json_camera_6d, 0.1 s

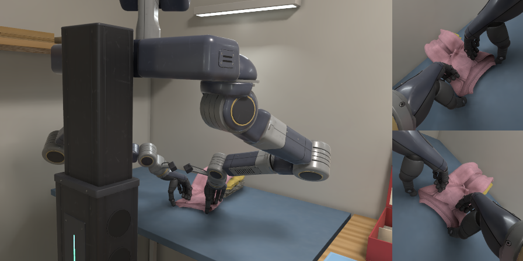R 44 278 1239, -14 95 29, 13 -27 95, 57, tips 15 10 125, 21 82 125, 4 82 126, -13 82 122, -27 85 109. L -58 268 1284, 11 98 17, -72 20 -67, 56, tips 14 -11 124, 21 -82 125, 4 -83 125, -13 -82 122, -28 -84 109. Base. Camera 484, 4 -99 -16
{"right": {"position": [0.044, 0.278, 1.239], "rotation": [-0.982, -0.172, 0.081, 0.126, -0.270, 0.954], "gripper": 0.057, "thumb": [0.015, 0.010, 0.125], "index": [0.021, 0.082, 0.125], "middle": [0.004, 0.082, 0.126], "ring": [-0.013, 0.082, 0.122], "little": [-0.027, 0.085, 0.109]}, "left": {"position": [-0.058, 0.268, 1.284], "rotation": [0.689, 0.043, -0.724, -0.716, 0.195, -0.670], "gripper": 0.056, "thumb": [0.014, -0.011, 0.124], "index": [0.021, -0.082, 0.125], "middle": [0.004, -0.083, 0.125], "ring": [-0.013, -0.082, 0.122], "little": [-0.028, -0.084, 0.109]}, "base": [0.000, 0.000, 0.000]}

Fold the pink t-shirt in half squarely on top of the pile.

{"right": {"position": [0.045, 0.280, 1.240], "rotation": [-0.982, -0.172, 0.081, 0.126, -0.271, 0.954], "gripper": 0.055, "thumb": [0.015, 0.012, 0.125], "index": [0.021, 0.081, 0.125], "middle": [0.004, 0.081, 0.126], "ring": [-0.013, 0.076, 0.122], "little": [-0.027, 0.079, 0.109]}, "left": {"position": [-0.058, 0.271, 1.285], "rotation": [0.689, 0.042, -0.724, -0.715, 0.199, -0.670], "gripper": 0.054, "thumb": [0.015, -0.014, 0.124], "index": [0.021, -0.081, 0.125], "middle": [0.004, -0.083, 0.125], "ring": [-0.013, -0.077, 0.122], "little": [-0.028, -0.079, 0.109]}, "base": [0.000, 0.000, 0.000]}
